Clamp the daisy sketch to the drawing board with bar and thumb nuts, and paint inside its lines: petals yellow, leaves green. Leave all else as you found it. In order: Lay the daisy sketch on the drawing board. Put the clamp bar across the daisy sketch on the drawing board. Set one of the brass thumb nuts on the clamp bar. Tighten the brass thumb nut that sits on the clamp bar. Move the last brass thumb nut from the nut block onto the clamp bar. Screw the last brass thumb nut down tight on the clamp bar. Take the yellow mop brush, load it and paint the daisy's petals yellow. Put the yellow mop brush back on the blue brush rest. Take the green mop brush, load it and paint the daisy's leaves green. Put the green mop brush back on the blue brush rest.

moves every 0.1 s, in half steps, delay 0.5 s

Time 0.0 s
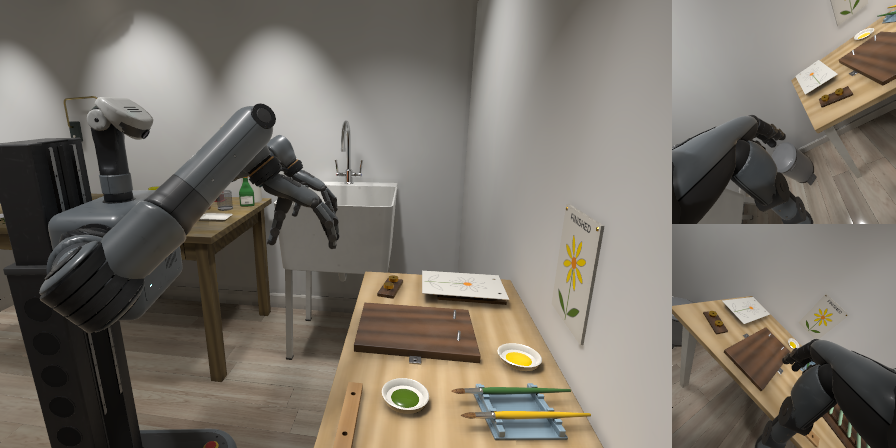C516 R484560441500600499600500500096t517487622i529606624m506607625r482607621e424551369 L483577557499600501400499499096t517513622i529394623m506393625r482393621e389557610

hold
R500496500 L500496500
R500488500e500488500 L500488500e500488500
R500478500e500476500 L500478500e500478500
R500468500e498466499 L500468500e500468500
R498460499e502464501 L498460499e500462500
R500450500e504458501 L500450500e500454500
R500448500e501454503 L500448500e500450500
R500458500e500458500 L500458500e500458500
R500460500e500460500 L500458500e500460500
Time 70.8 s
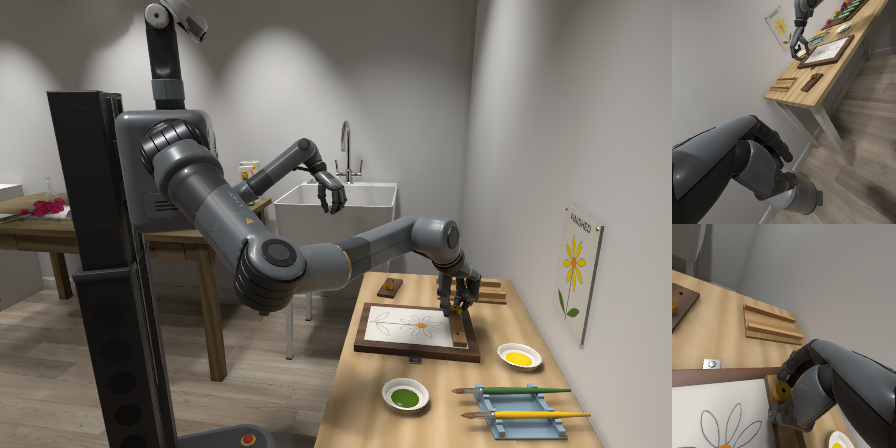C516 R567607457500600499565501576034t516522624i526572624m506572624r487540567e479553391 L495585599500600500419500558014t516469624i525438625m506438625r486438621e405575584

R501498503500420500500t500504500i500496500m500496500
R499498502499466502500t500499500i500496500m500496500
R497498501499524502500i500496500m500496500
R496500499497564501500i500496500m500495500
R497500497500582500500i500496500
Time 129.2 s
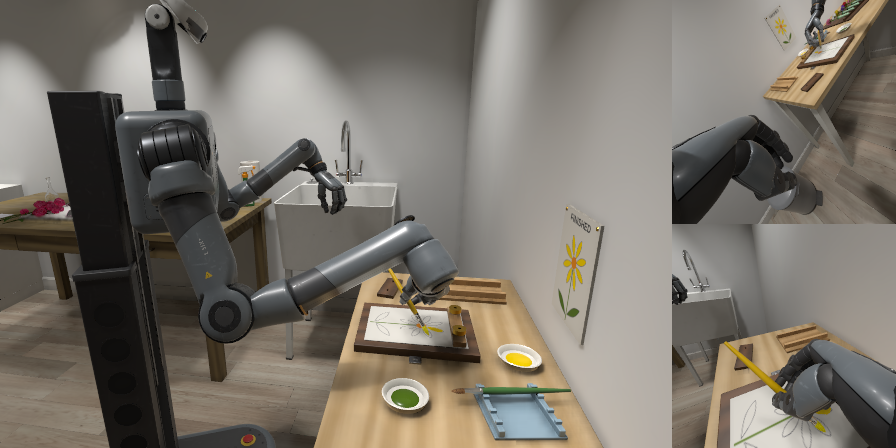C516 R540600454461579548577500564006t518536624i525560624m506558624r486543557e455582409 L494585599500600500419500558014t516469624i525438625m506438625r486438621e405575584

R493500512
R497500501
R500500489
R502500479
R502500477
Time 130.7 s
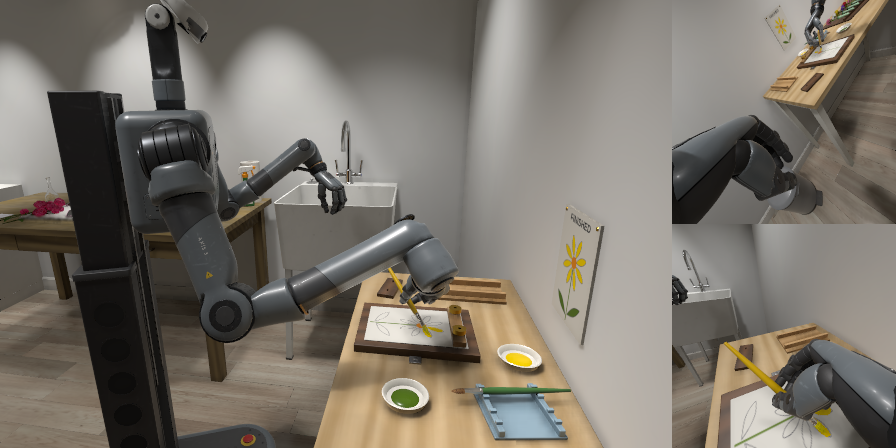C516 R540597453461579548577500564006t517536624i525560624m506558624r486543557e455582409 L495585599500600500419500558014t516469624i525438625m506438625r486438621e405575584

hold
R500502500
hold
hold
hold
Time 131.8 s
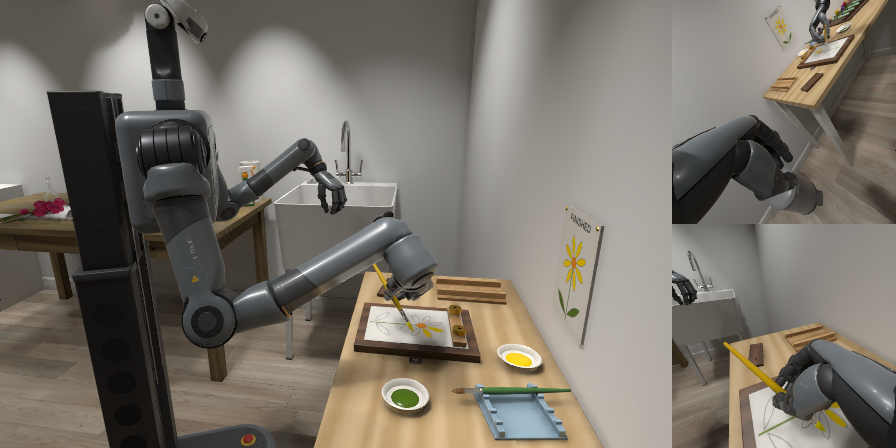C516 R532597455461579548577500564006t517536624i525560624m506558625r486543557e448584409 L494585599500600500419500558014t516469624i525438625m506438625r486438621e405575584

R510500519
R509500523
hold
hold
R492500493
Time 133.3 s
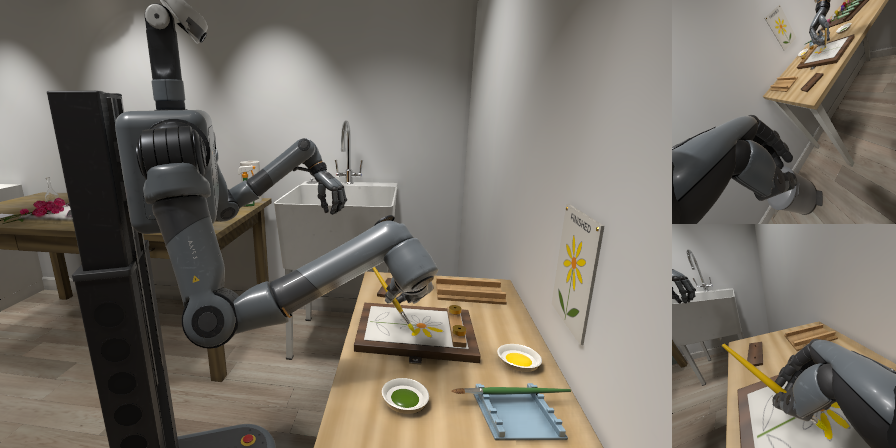C516 R532599455461579548577500564006t517536624i525560624m506558625r486543557e447584409 L494585599500600500419500558014t516469624i525438625m506438625r486438621e405575584

R480502529
R489504517
R496506505
hold
hold
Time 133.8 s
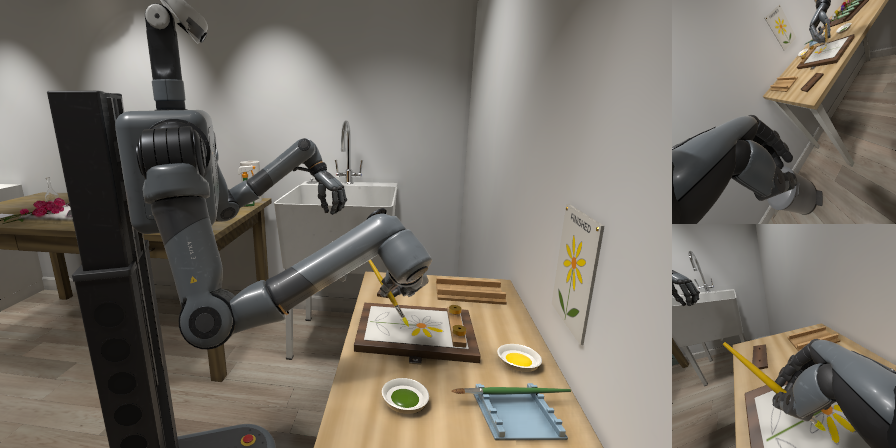C516 R528596459461579548577500564006t517536624i525560624m506558625r486543557e445585410 L494585599500600500419500558014t516469624i525438625m506438625r486438621e405575584

hold
R498508499
R498516499
R505514498
R513504499
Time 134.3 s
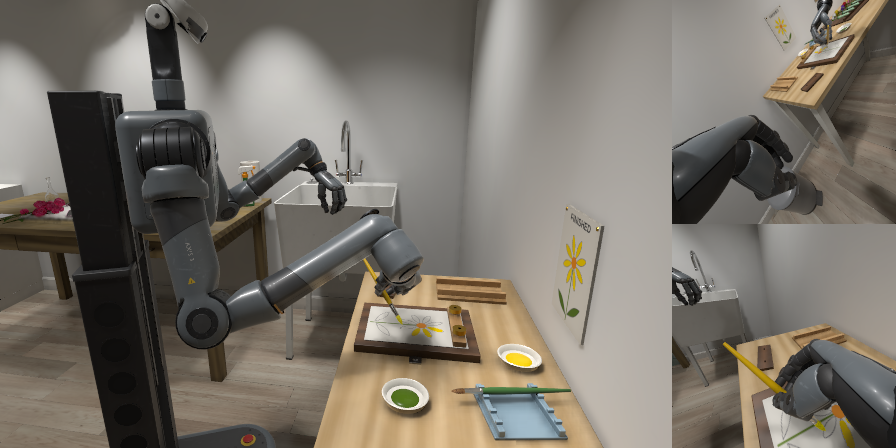C516 R527597462461579548577500564006t517536624i525560624m506558625r486543557e444586411 L494585599500600500419500558014t516469624i525438625m506438625r486438621e405575584

R517500500
R518500503
R521500506
R522500509
R512500507
R501500503
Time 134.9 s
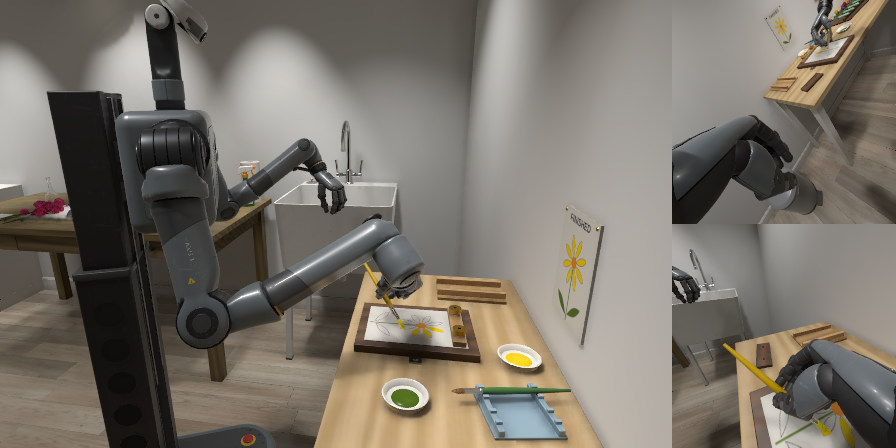C516 R529600461461579548577500564006t517536624i525560624m506558625r486543557e445586412 L494585599500600500419500558014t516469624i525438625m506438625r486438621e405575584

R487500499
R479498498
R477500498
R481500495
R485500494
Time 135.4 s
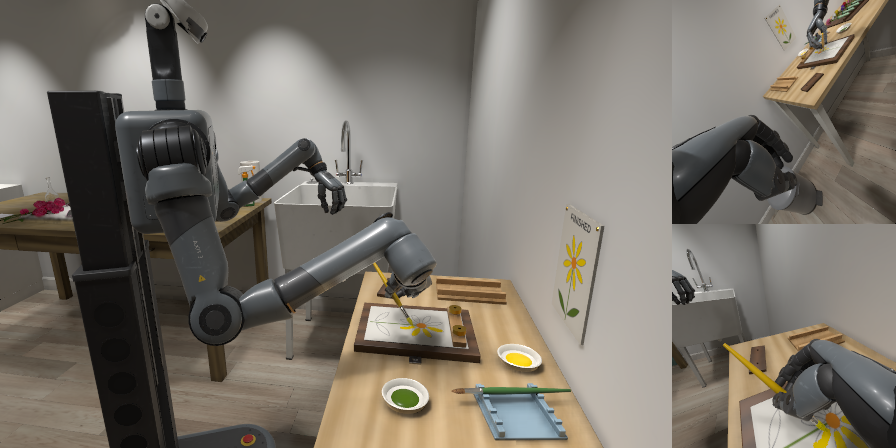C516 R533600463461579547577500564006t517536624i525560624m506558625r486543557e449585412 L495585599500600500419500558014t516469624i525438625m506438625r486438621e405575584

R488498493
R493488495
R497478501
R502482518
R505492532
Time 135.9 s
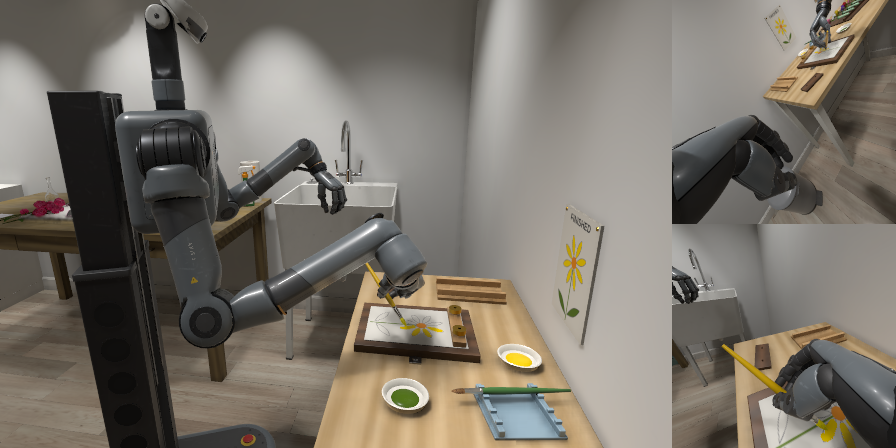C516 R529600462461579547577500564006t517536624i525560624m506558625r486543557e444586412 L494585599500600500419500558014t516469624i525438625m506438625r486438621e405575584

R507500539
R506504534
R504504519
R500504504
R500502500
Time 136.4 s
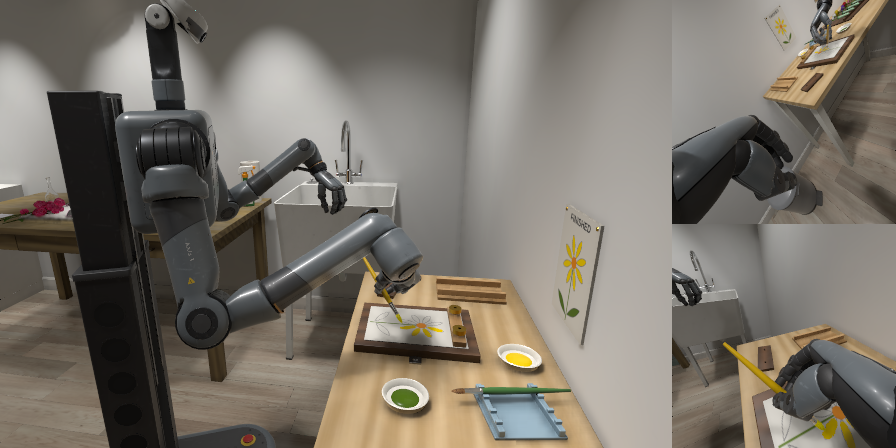C516 R527596464461579548577500564006t517536624i525560624m506558625r486543557e445586412 L494585599500600500419500558014t516469624i525438625m506438625r486438621e405575584

hold
hold
R499510502
R500518500
R502512494
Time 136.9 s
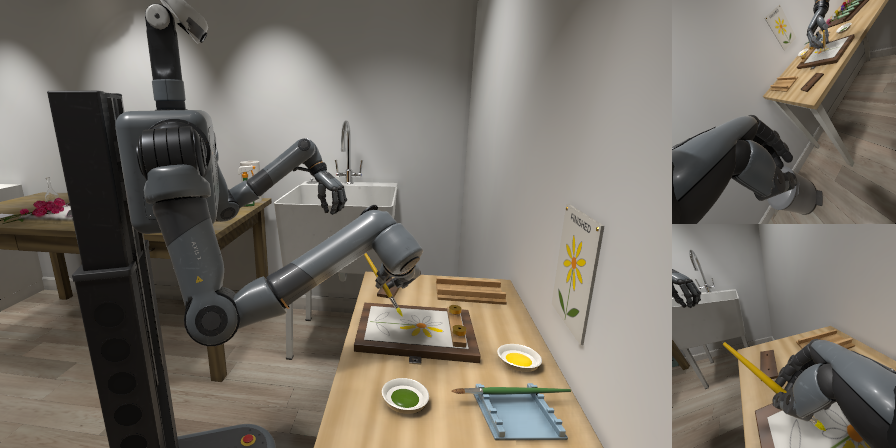C516 R528597470461579547577500564006t517536624i525560624m506558625r486543557e446586414 L494585599500600500419500558014t516469624i525438625m506438625r486438621e405575584

R508504490
R512500490
R515500489
R520500488
R521500489
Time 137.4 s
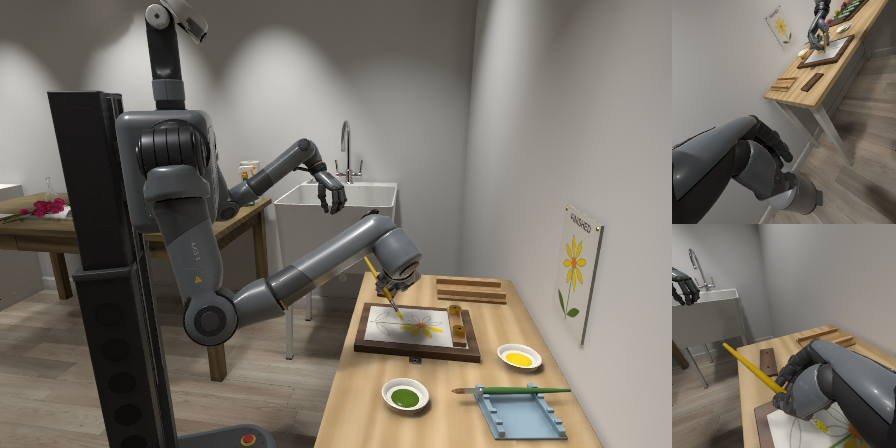C516 R528600470461579548577500564006t517536624i525560624m506558625r486543557e445586414 L494585599500600500419500558014t516469624i525438625m506438625r486438621e405575584

R513500494
R502500501
R493498508
R484500513t503516495m500492497e487506512
R482500514
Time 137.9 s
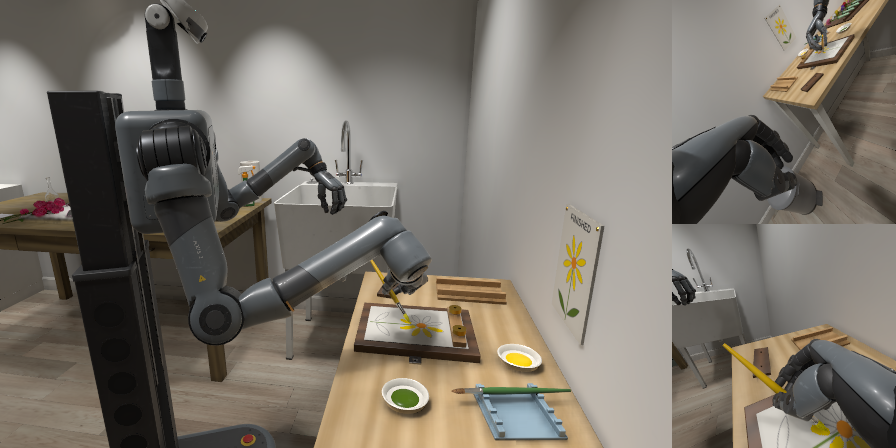C516 R533600467461579548577500564006t517536624i525560624m506558625r486543557e448585413 L494585599500600500419500558014t516469624i525438625m506438625r486438621e405575584

R482500513
R484500509
R488498504
R493488502
R499480502
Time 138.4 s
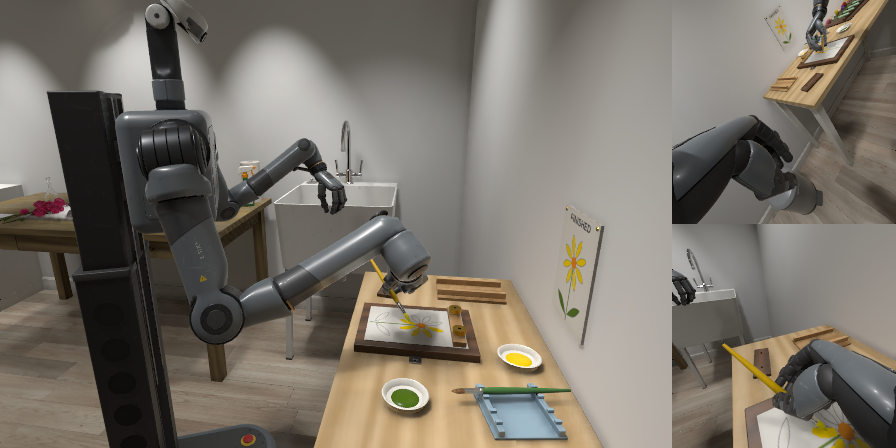C516 R531600468461579548577500564006t517536624i525560624m506558625r486543557e447586415 L494585599500600500419500558014t516469624i525438625m506438625r486438621e405575584

R514482509
R527492519
R532500523
R529504520
R515504512
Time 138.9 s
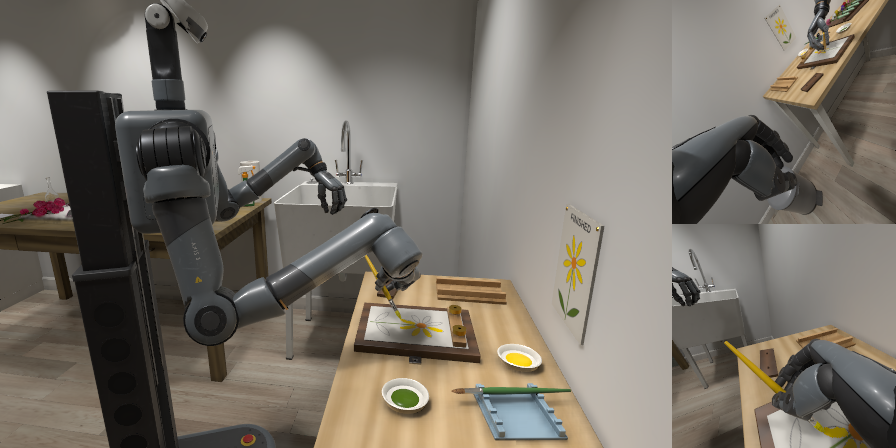C516 R528597470461579548577500563006t518536624i525560624m506558625r486543557e446586415 L494585599500600500419500558014t516469624i525438625m506438625r486438621e405575584

R505504504
hold
hold
Rt501516494
hold
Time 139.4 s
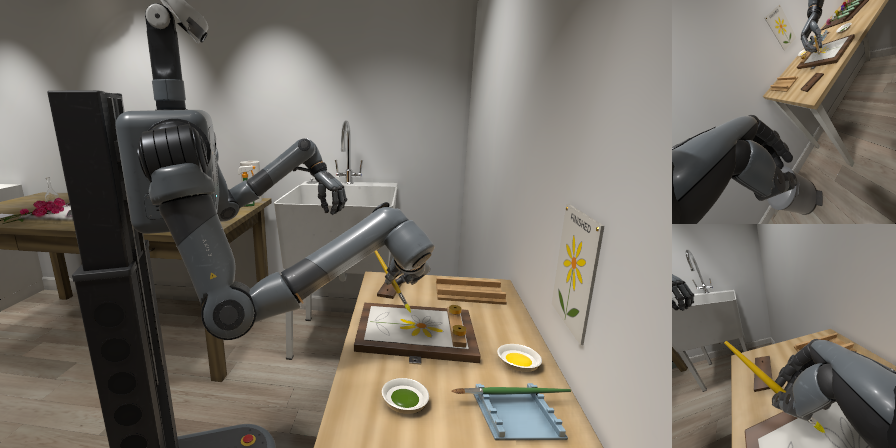C516 R535597474461579548577500564006t518536624i525560624m506558625r486543557e452585417 L495585599500600500419500558014t516469624i525438625m506438625r486438621e405575584

hold
R501508498
R503514497
R503510493
R502504488
R502500484
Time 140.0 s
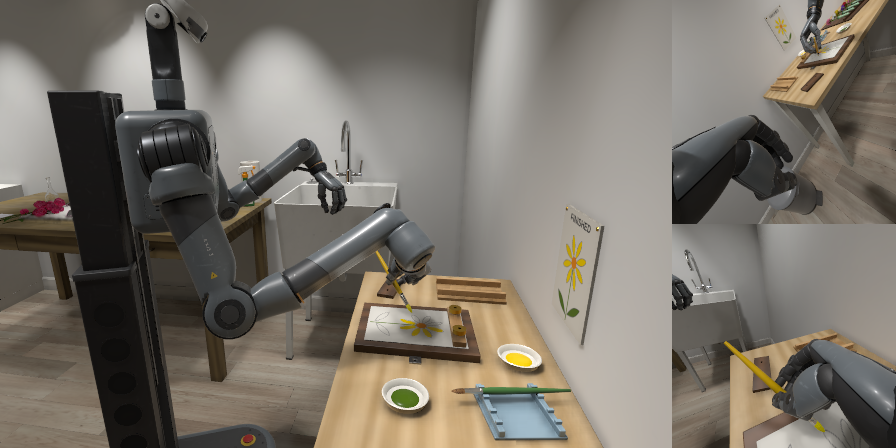C516 R535597475461579548577500564006t517536624i525560624m506558625r486543557e453585417 L494585599500600500419500558014t516469624i525438625m506438625r486438621e405575584

R501500481
R504500478
R509500478
hold
hold
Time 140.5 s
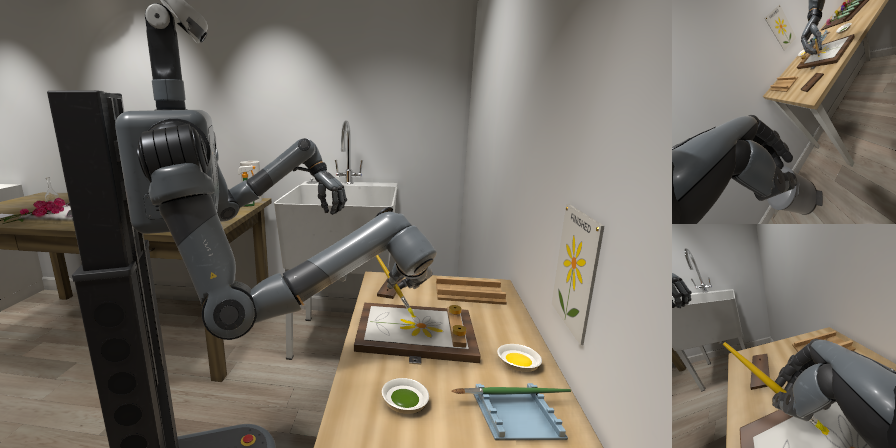C516 R536599473461579548577500564006t517536624i525560624m506558625r486543557e452585416 L494585599500600500419500558014t516469624i525438625m506438625r486438621e405575584

R500500511
R498500521
R498500523
R497500520
R494500517
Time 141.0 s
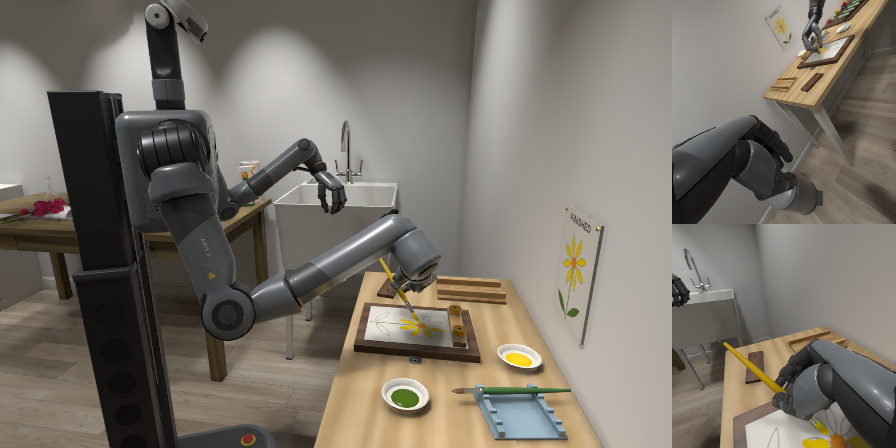C516 R537599468461579548577500564006t517536624i525560624m506558625r486543557e453584415 L494585599500600500419500558014t516469624i525438625m506438625r486438621e405575584

R493498512
R495488507
R501478503
R519482496
R533492493
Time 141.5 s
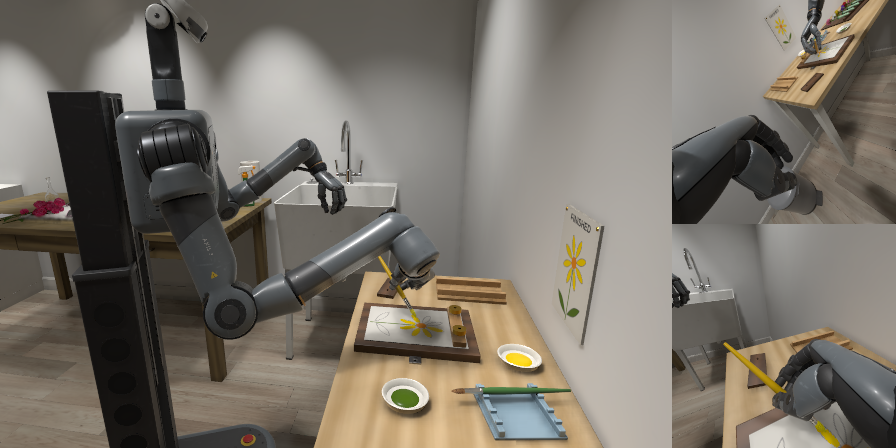C516 R537599473461579547577500564006t517536624i525560624m506558625r486543557e453584416 L494585599500600500419500558014t516469624i525438625m506438625r486438621e405575584

R537500493
R533504493
R520504497
R506502500
hold
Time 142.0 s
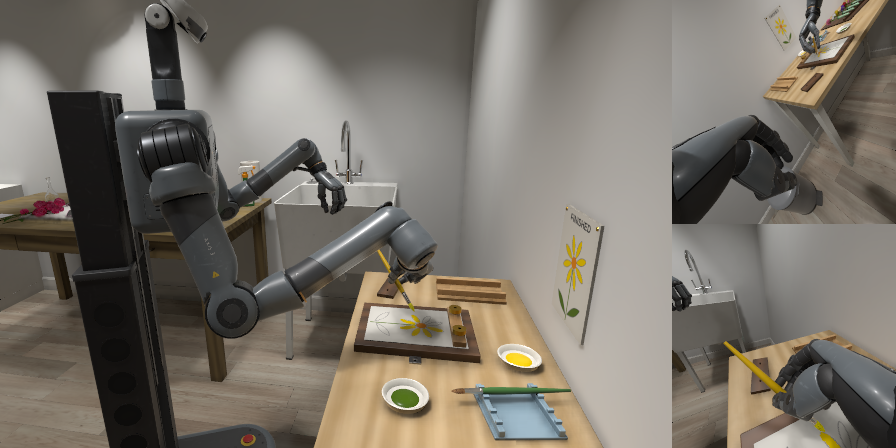C516 R537596474461579548577500563006t517536624i525560624m506558625r486543557e455584417 L494585599500600500419500558014t516469624i525438625m506438625r486438621e405575584

R498502499
hold
R500500500
R500500500
R500508500
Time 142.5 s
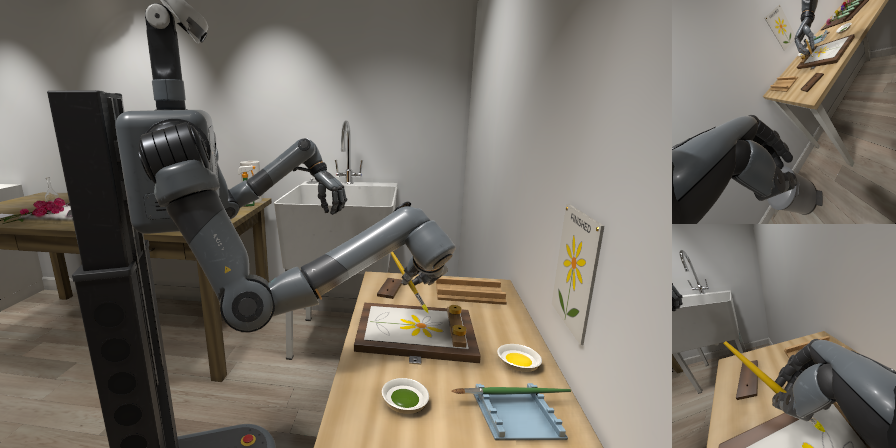C516 R544597473461579548577500564006t517536624i525560624m506558625r486543557e460582417 L494585599500600500419500558014t516469624i525438625m506438625r486438621e405575584

R498516499
R493512495
R490504492
R488500487
R489498485
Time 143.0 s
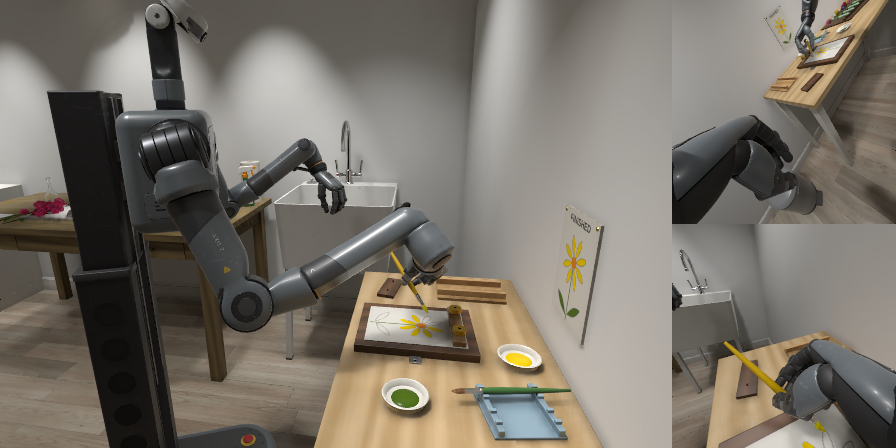C516 R544597473461579548577500564006t517536624i525560624m506558625r486543557e460582417 L494585599500600500419500558014t516469624i525438625m506438625r486438621e405575584

R490500481
R491500479
R495500485
R500500496
R508500507
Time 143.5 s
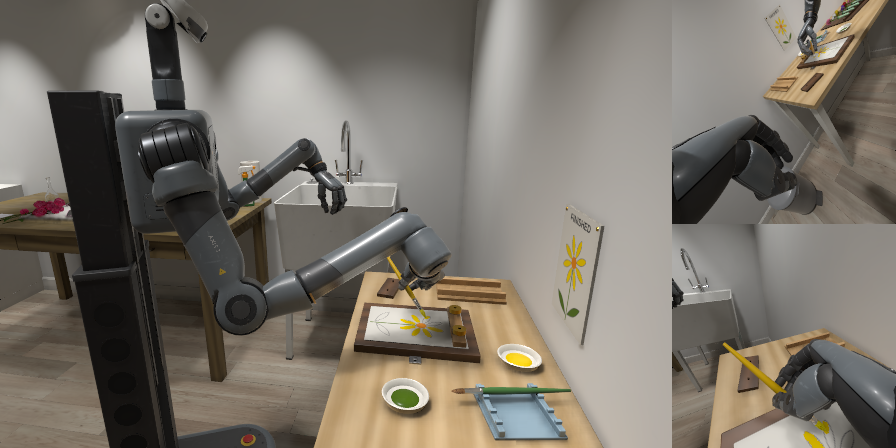C516 R542599471461579548577500564006t517536624i525560624m506558625r486543557e458583416 L494585599500600500419500558014t516469624i525438625m506438625r486438621e405575584

R513500516
R513500518
R511500517
R507500515
R505496515
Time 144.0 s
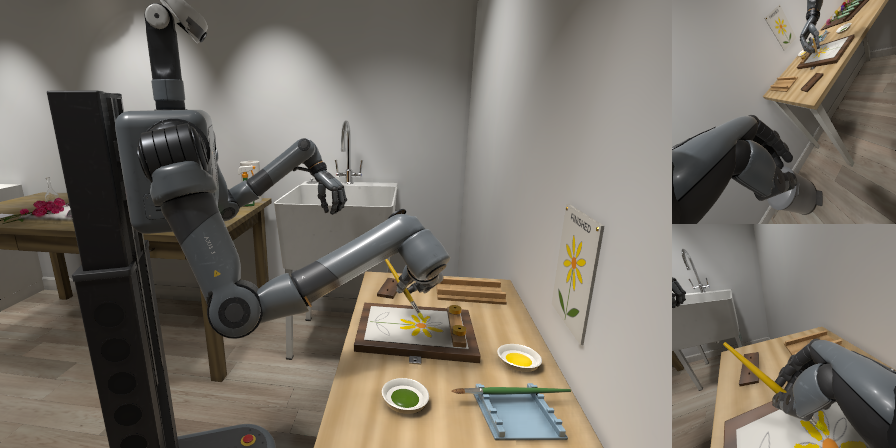C516 R541599468461579548577500563006t517536624i525560624m506558625r486543557e457583415 L494585599500600500419500558014t516469624i525438625m506438625r486438621e405575584

R502488507e505500510
R502480501
R509482486
R519490473
R523500468
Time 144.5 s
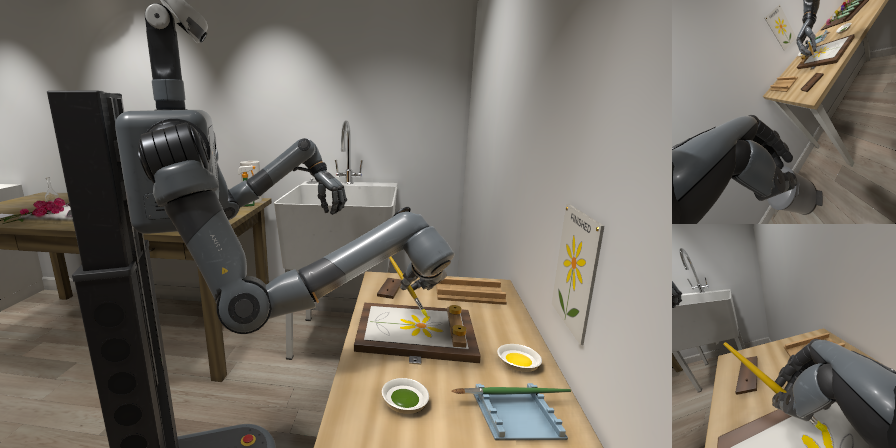C516 R544599472461579548577500564006t517536624i525560624m506558625r486543557e460582417 L494585599500600500419500558014t516469624i525438625m506438625r486438621e405575584

R520504471
R511504483
R504504495
R500502500
Rt501515495m500491496
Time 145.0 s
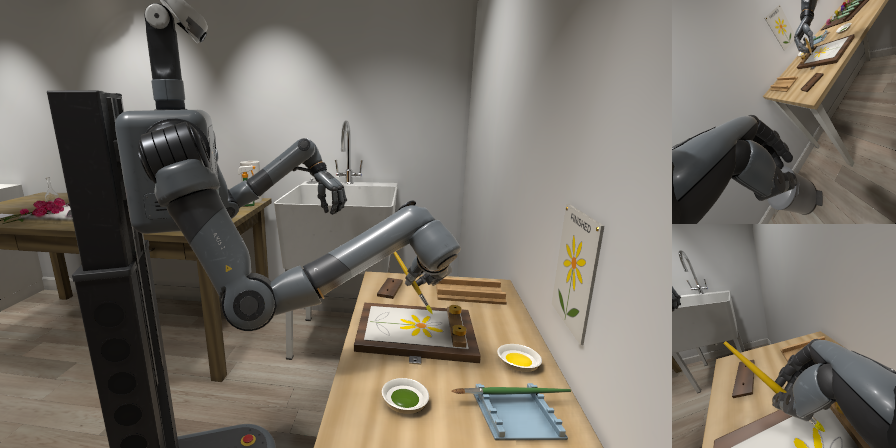C516 R547596468461579548577500564006t517536624i525560624m506558625r486543557e463580416 L494585599500600500419500558014t516469624i525438625m506438625r486438621e405575584

hold
hold
R500510500
R498518499
R494514500
R489504500
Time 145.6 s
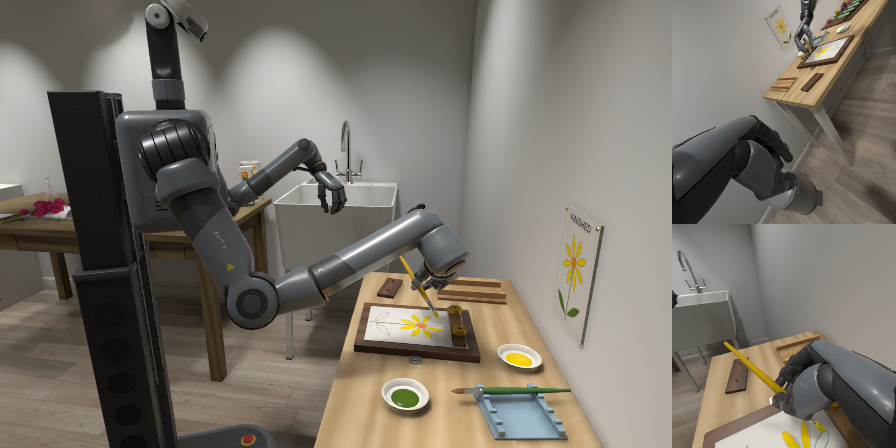C516 R549597466461579548577500564006t517536624i525560624m506558625r486543557e464580416 L494585599500600500419500558014t516469624i525438625m506438625r486438621e405575584

R483500500
R480500497
R479500494
R478500491
hold
R499500497
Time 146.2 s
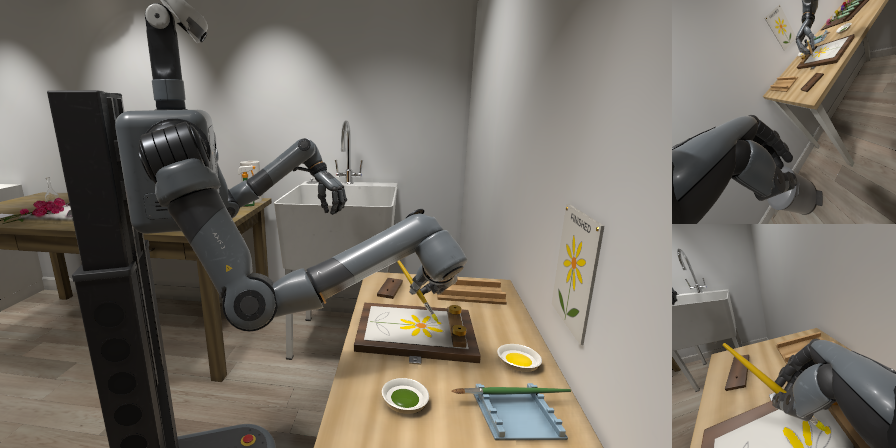C516 R547599466461579548577500564006t517536624i525560624m506558625r486543557e461581415 L495585599500600500419500558014t516469624i525438625m506438625r486438621e405575584

R511500500
R519500501
R523500502
R520500503
R515500506
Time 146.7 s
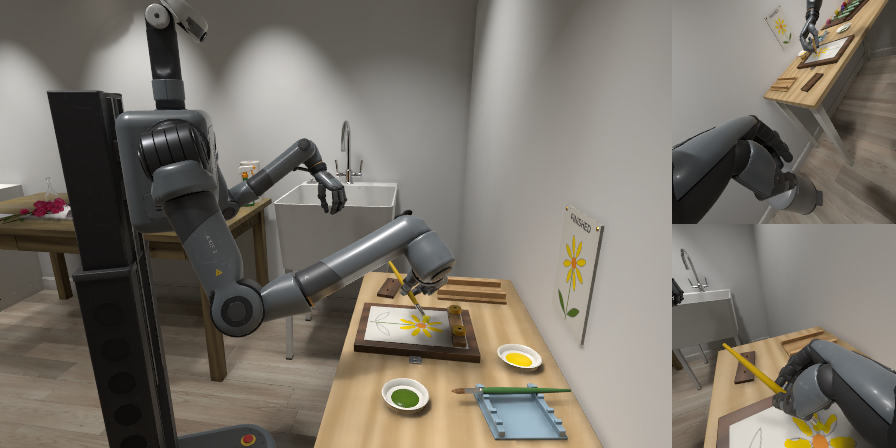C516 R542599465461579548577500563006t517536624i525560624m506558625r486543557e458582414 L494585599500600500419500558014t516469624i525438625m506438625r486438621e405575584

R512498507
R507488505
R502476501
R500462500
R500452500
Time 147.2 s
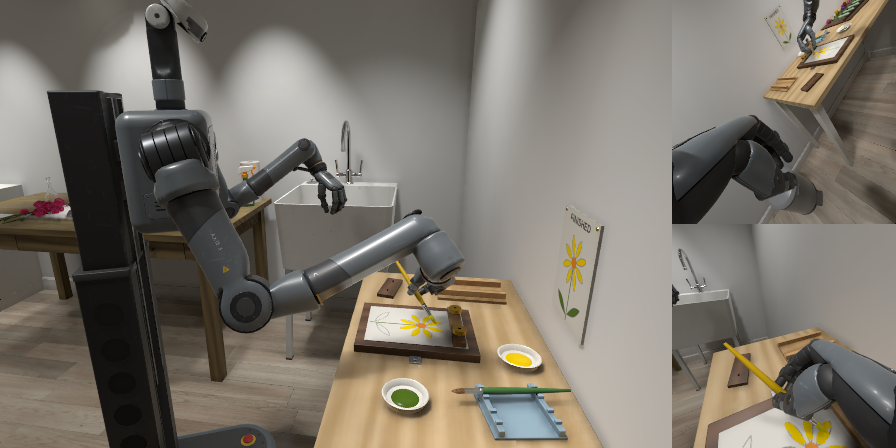C516 R547599465461579548577500564006t517536624i525560624m506558625r486543557e462580415 L494585599500600500419500558014t516469624i525438625m506438625r486438621e405575584

R500440500
R500436500
R500444500
R500456500
R499478497
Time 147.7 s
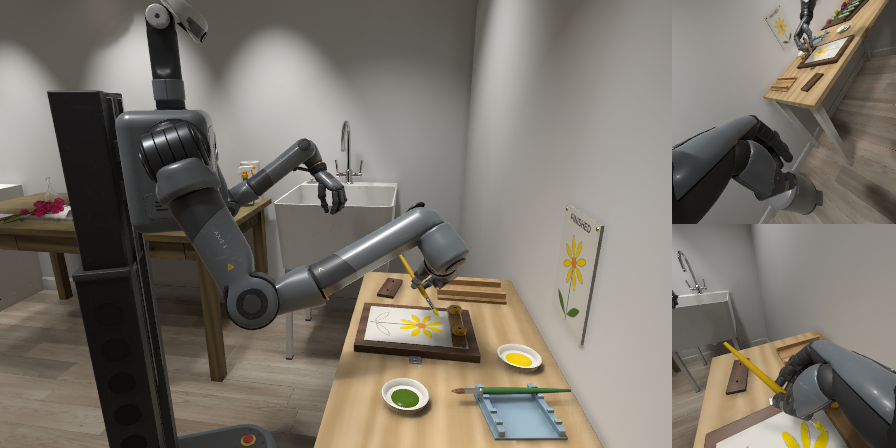C516 R549595466461579548577500563006t517536624i525560624m506558625r486543557e464579415 L494585599500600500419500558014t516469624i525438625m506438625r486438621e405575584

hold
R500500500
hold
R501500498500502500500
R502500488496510500500
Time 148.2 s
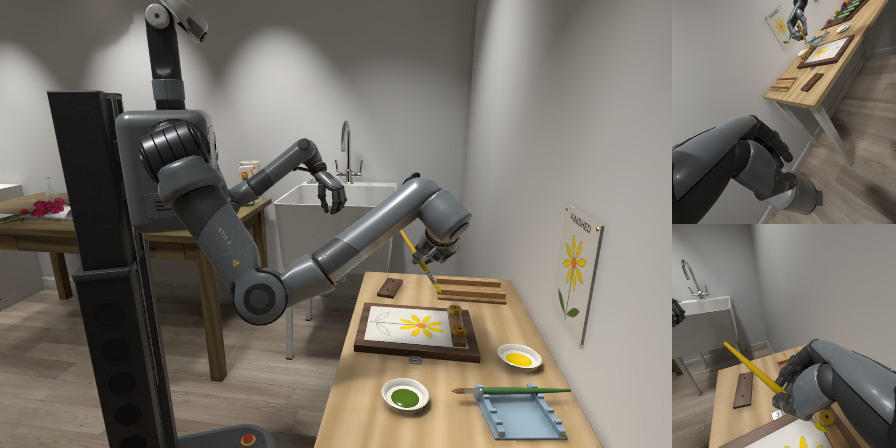C516 R548579466461579548577500563006t517536624i525560624m506558625r486543557e468577414 L494585599500600500419500558014t516469624i525438625m506438625r486438621e405575584

R505502476492518503500
R507504464490528505500e483510494
R508504458489534506500
R508504456487534506500
R508506456487534506500
R508506456487536506500
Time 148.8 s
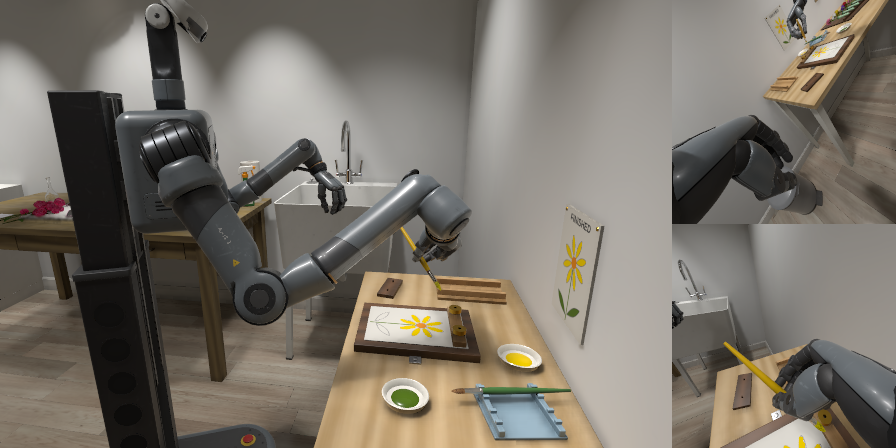C516 R549579465462579548579501561006t517536624i525560624m506558625r486543557e468577414 L495585599500600500419500558014t516469624i525438625m506438625r486438621e405575584

R508504456487536506500
R508504458488534504500
R508506458485534505500
R508504458485534505500
R508504458487534506500
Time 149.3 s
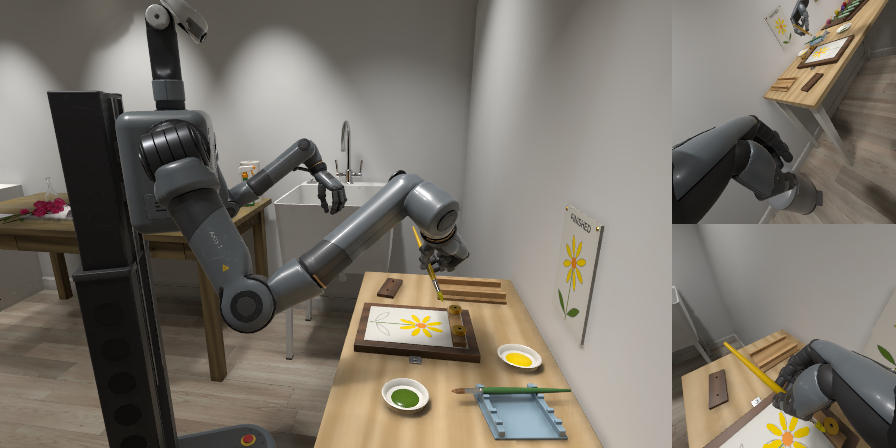C516 R551580454473583549593510534006t517536624i525560624m506558625r486543557e463579411 L494585599500600500419500558014t516469624i525438625m506438625r486438621e405575584

R508506458487534506500
R509506459487534506500
R509504459487534506500
R509504459487534506500
R510506457487536506500
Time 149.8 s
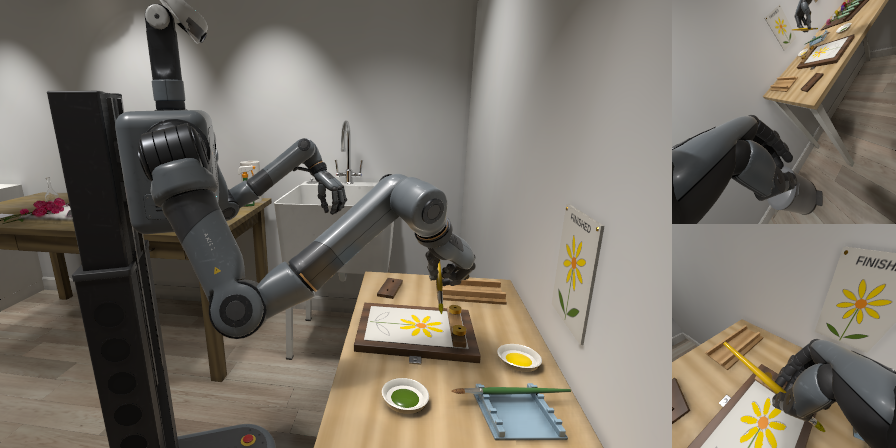C516 R554581440486588545598518496006t517536624i525560624m506558625r486543557e459580407 L494585599500600500419500558014t516469624i525438625m506438625r486438621e405575584

R509504459486534503500
R509504459485534505500
R509506459487536506500
R509506459487534506500
R509504459487534506500
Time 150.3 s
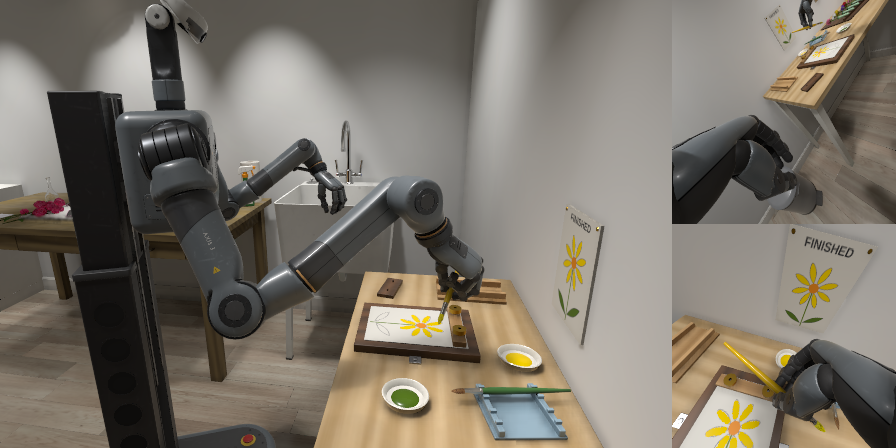C516 R557583428495592538590520462006t517536624i525560624m506558625r486543557e460579407 L494585599500600500419500558014t516469624i525438625m506438625r486438621e405575584

R509504459487534506500
R509504459487534506500
R509504459487534506500
R511504459485536505500
R511506459485536505500
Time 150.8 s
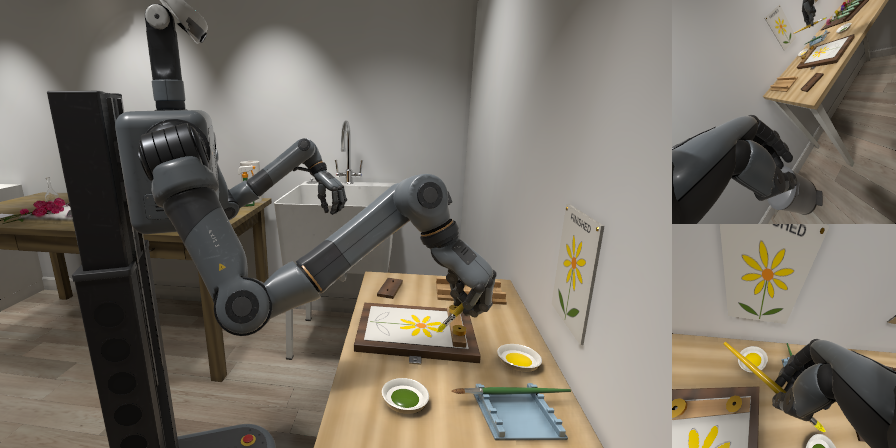C516 R560584416501596526571518432006t517536624i525560624m506558625r486543557e463577407 L494585599500600500419500558014t516469624i525438625m506438625r486438621e405575584

R511506459488534504500
R510508457487534506500
R512512453487534506500
R512520451490528505500
R512528451490522503500
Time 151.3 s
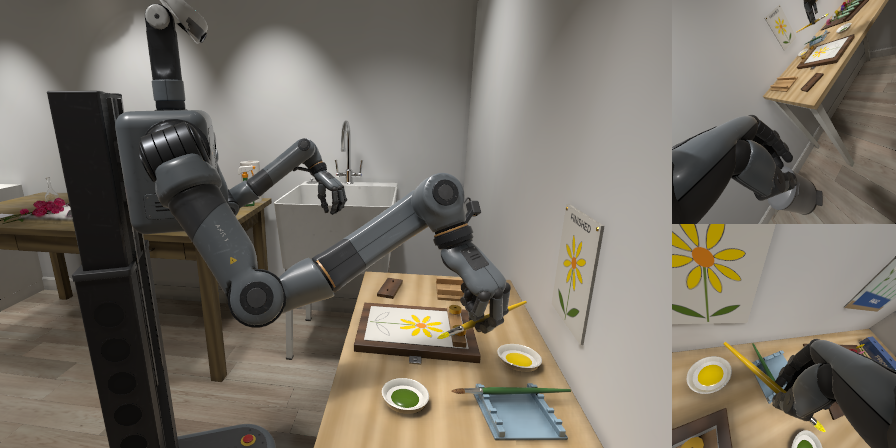C516 R563586404503599514544511411006t517536624i525560624m506558625r486543557e470574408 L494585599500600500419500558014t516469624i525438625m506438625r486438621e405575584

R511532455493516502500
R509534460497508501500
R507534464
R507530471
R504518484
